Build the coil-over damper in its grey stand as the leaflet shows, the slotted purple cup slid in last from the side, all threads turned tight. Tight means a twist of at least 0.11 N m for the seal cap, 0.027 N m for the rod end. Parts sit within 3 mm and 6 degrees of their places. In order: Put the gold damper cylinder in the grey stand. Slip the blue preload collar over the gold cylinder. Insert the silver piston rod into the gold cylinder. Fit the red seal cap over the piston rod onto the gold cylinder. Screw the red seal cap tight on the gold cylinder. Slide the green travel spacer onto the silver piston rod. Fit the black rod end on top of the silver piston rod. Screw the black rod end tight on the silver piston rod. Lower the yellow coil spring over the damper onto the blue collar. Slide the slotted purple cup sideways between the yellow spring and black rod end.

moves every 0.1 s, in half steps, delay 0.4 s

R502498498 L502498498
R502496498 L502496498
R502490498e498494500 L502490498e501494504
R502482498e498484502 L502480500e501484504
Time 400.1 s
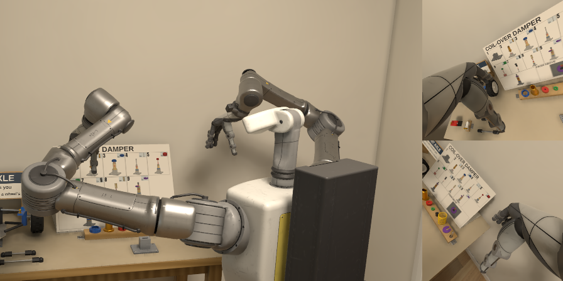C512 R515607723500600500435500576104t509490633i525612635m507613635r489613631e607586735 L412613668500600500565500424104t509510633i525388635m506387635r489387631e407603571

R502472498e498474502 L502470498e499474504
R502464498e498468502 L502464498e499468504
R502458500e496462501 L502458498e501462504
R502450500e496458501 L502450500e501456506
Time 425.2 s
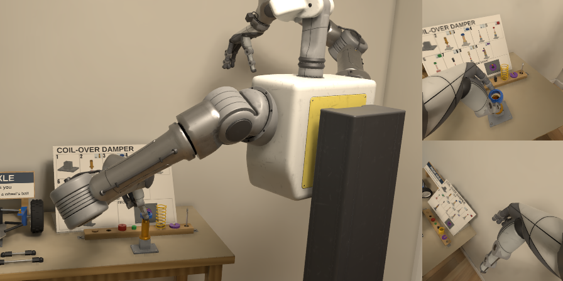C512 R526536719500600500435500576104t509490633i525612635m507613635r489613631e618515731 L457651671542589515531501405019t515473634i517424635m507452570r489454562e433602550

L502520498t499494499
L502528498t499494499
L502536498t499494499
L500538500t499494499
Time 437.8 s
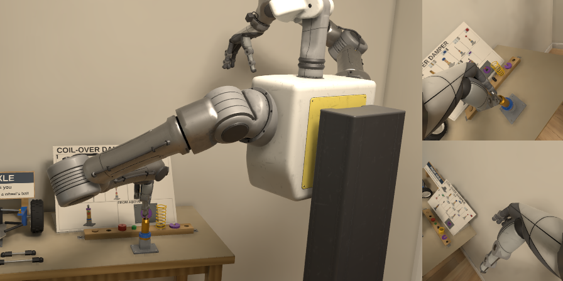C512 R526536719500600500435500576104t509490633i525612635m507613635r489613631e618515731 L458647672501600500497500400000t517462634i518440636m507453574r489455566e427593562

L502478498i499498500m500500502
Lm500500502
Lm500500502
hold
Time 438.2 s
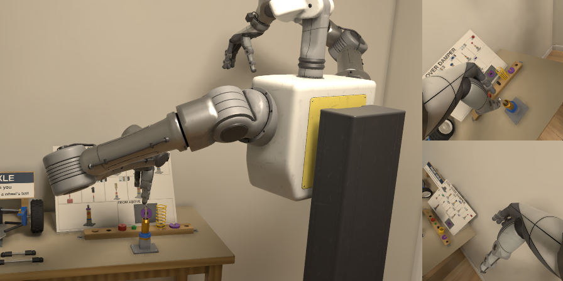C512 R526536719500600500435500576104t509490633i525612635m507613635r489613631e618515731 L458637671501600500497500400010t515468634i517432636m507454577r489456569e424588563

hold
Lt499504501i500494501m499500505
Lt497516502i499480502m499495524
Lt495530501i505467501m498470547
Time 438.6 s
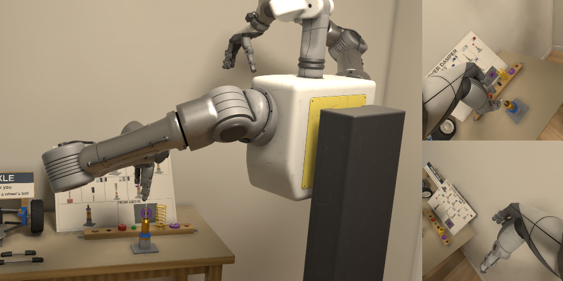C512 R526536719500600500435500576104t509490633i525612635m507613635r489613631e618515731 L458635671501600500497500400011t515469634i516430636m507453580r489457571e424587563

Lt495533498i508468498m497445546
Lt496525496i508479497m500449527
Li505490498m503463507
Lm503483501
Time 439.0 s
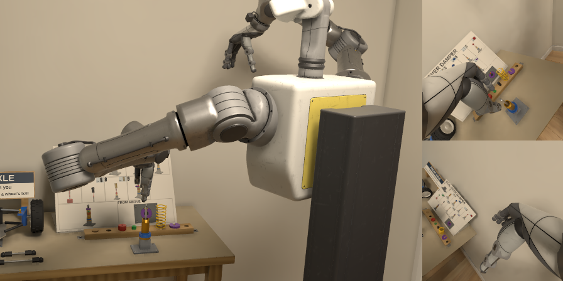C512 R526536719500600500435500576104t509490633i525612635m507613635r489613631e618515731 L458635671501600500497500400041t512485637i517409638m505447608r489457571e424587563

hold
L500498500t501496501i500501500m500503500
L492498511t501492501i500504500m500508500
L479498525t502489501i500506500m500511500
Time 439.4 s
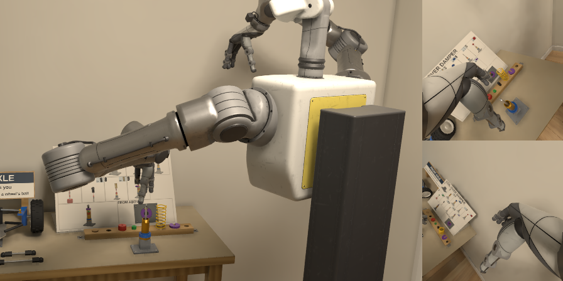C512 R526536719500600500435500576104t509490633i525612635m507613635r489613631e618515731 L458635671501600500497500400104t509509633i525389635m506390635r489457571e424587563

L464498546t502489500i501506499m500511500
L452498561t502490500m500511500
L444498571t502490500i500505499m500511500e499482561
L442504573t502490500i500507500m500511500e501484564
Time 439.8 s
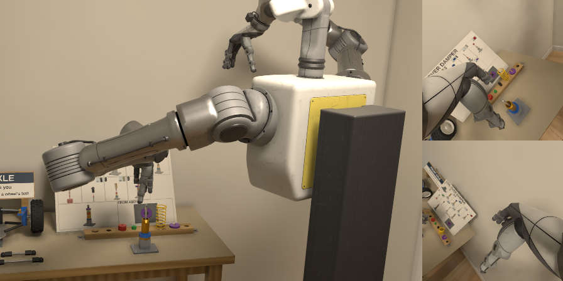C512 R526536719500600500435500576104t509490633i525612635m507613635r489613631e618515731 L456635674502600500497500400090t510502634i525395637m507396636r489457571e424586565

L446522571t502489500i500509500m500510500
L452544561t502490500i500510500m500505500
L468570541t500497500i500510500m500505500
L483588519503500504500t500498500i500511500m500505500
